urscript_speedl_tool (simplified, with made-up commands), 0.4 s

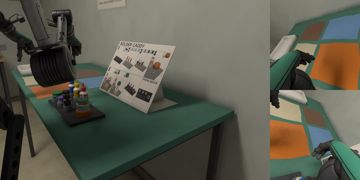R -310 148 900, -8 100 2, 0 -2 100, 52, tips 15 13 125, 24 80 126, 6 80 125, -10 40 66, -21 39 59. L -529 139 958, 10 99 -2, -20 0 -98, 96, tips 15 12 123, 21 -106 124, 4 -106 125, -13 -107 122, -28 -104 102. Base. Camera 334, 0 30 95, 100 0 0

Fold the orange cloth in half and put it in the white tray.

right: speedl(in_tool([0.046, 0.037, 0.004, -0.01, 0.05, 0.27]), a=5)
right: rq_move(118)
right: set_thumb([0.000, 0.000, 0.000])
right: set_index([0.000, 0.000, 0.000])
right: set_middle([0.000, 0.000, 0.000])
right: set_ring([0.000, 0.000, 0.000])
right: set_little([0.000, 0.000, 0.000])
left: speedl(in_tool([-0.010, 0.018, 0.029, 0.00, 0.01, 0.02]), a=5)
left: rq_move(0)
left: set_thumb([0.000, 0.000, 0.000])
left: set_index([0.000, 0.000, 0.000])
left: set_middle([0.000, 0.000, 0.000])
left: set_ring([0.000, 0.000, 0.000])
left: set_little([0.000, 0.000, 0.000])
set_base([0.000, 0.000, 0.000])
